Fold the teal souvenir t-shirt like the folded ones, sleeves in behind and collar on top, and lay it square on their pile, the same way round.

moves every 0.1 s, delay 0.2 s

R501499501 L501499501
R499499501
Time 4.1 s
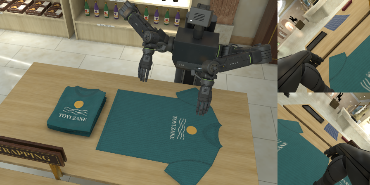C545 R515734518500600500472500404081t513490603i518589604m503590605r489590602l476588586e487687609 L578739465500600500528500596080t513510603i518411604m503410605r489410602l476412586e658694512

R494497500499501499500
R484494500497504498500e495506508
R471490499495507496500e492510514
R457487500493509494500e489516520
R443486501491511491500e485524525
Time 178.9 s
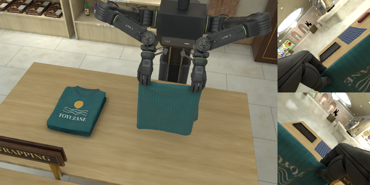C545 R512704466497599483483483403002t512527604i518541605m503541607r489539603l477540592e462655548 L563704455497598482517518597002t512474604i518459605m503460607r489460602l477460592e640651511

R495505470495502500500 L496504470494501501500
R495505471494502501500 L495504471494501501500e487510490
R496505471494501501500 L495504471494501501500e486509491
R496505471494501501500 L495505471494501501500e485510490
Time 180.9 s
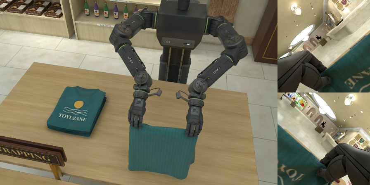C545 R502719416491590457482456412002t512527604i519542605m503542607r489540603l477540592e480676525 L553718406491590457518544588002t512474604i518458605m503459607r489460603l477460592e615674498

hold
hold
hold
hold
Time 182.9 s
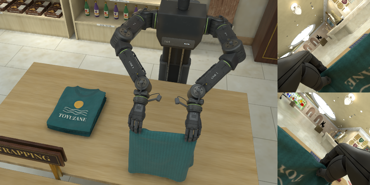C545 R502727417491590457482457412002t512527604i519542605m503542607r489540603l477540592e481680525 L553727406492590457518544588002t512474604i518458605m503459607r489460603l477460592e615678497

R503511519503500499500 L504511519503500500500e508498501
R504510524503500499500 L504510524503500500500
R505509527503500499500e489497505 L504509527504500500500
R505508529504500500500e488495507 L504508529504500499500
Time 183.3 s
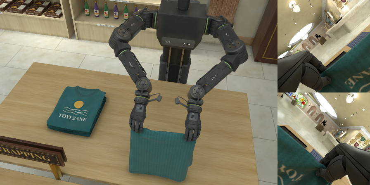C545 R503731421491591460481459411002t512527604i519542605m503542607r489540603l477540592e478681526 L554731411492591460518541589002t512474604i518458605m503459607r489460603l477460592e618679497

R505508530504500500500e488496507 L505508530504500499500
R504509531504500500500e488497507 L505509531504500499500
R504509530504500499500e488498507 L505509530
R505510529504500499500e490499506 L504510529504500500500
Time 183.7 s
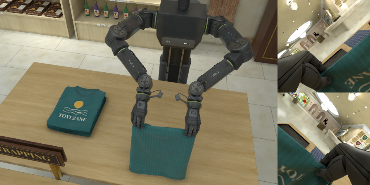C545 R505734430492593464481463409002t512527604i519542605m503542607r489540603l477540592e474679529 L556735420492593463518537591002t512474604i518458605m503459607r489460603l477460592e623677498

R504511527504500499500e492499505 L504511527
R504513526e493502504 L504513526504500499500
R504514524503500500500 L504514524
R504516523503500500500 L503516523503500499500
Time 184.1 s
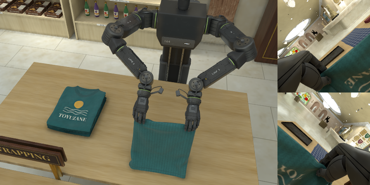C545 R507738439493594467481467408002t512527604i519542605m503542607r489540603l477540592e469678531 L558738429493594467518534592002t512474604i518458605m503459607r489460603l477460592e628676499

R504517523503500500500 L503517522
R503518522 L503518522503500500500
R503518522502500499500 L504519522
R504519521503500499500 L503519522503500500500
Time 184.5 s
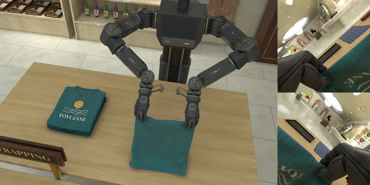C545 R509744447493595470481470407002t512527604i519541605m503542607r489540603l477540592e467680533 L559744436494595470518531593002t512474604i518458605m503459607r489460603l477460592e631677499

R504520521 L504520521e501509499
R504520521503500500500 L503520521503500499500
R503520521503500500500 L503521521
R503520521e499508500 L503520521503500499500
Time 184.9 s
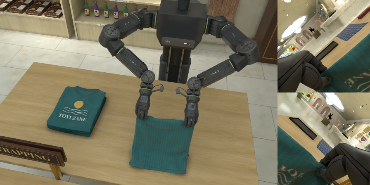C545 R510750454494596473480472406002t512527604i519541605m503542607r489540603l477540592e465683534 L561750443494596472518528594002t512474604i518458605m503459607r489460603l477460592e633680499

R503520521503500499500 L503520521
R503520521 L503519521502500500500
R504519521 L504519521502500500500
R504519521501500500500 L503519521
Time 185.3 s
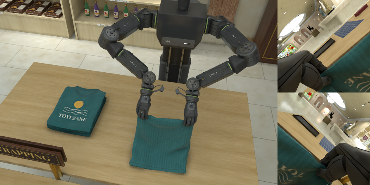C545 R511757461495597475480475405002t512527604i519541605m503542607r489540603l477540592e464686534 L562757450495597475519525595002t512474604i518458605m503459607r489460603l477460592e633684499

R503519521502500500500 L504520521502500500500e501511500
R503520521e500511500 L503520521e499511499
R503520521 L503520521e499510498
R503519521501500500500 L503519521501500500500e499513500
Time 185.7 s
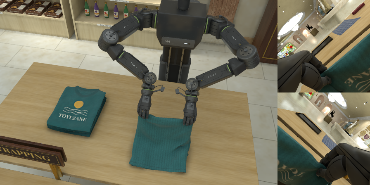C545 R513764467495597477480477405002t512527604i519541605m503542607r489540603l477540592e463690535 L563764457495597477519524595002t512474604i518458605m503459607r489460603l477460592e635688499

R504520521 L503520521e499514500
R503519521501500500500 L503520521502500499500
R504520521502500500500 L503520521
R503520521 L503520520
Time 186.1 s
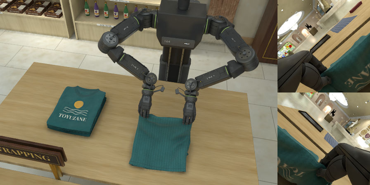C545 R514771474495598478480478405002t512527604i519541605m503542607r489540603l477540592e463694535 L565771463495597478519522596002t512474604i518458605m503459607r489460603l477460592e635692499

R503520521 L504520520501500500500
R503519521501500499500 L503519521
R504519521e502513500 L504519522502500500500e497512501
R504519521502500499500 L503519522
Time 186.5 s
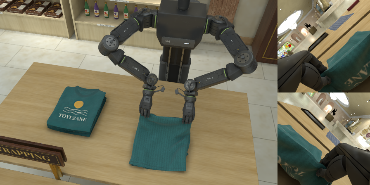C545 R515778481495598480480479404002t512527604i519541605m503542607r489540603l477540592e463699536 L566778470496598480519521596002t512474604i518459605m503459607r489460603l477460592e634697499

R504518521 L503519521
R503518522 L503518521501500500500
R503518522501500500500 L503518522
R504518522 L503518523501500500500e501521505
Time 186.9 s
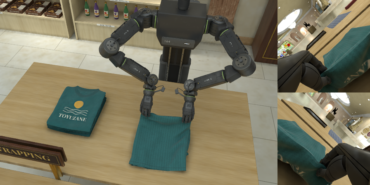C545 R517785487496598481480481404002t512527604i519541605m503542607r489540603l477540592e463703536 L567785477496598481519519596002t512474604i518459605m503459607r489460603l477460592e634701499

R504518522501500500500 L503518523501500500500e505524507
R504518522 L504518522e505524508
R503517522501500500500e499522509 L504517521501500500500
R503516521 L504516520501500500500e504520508
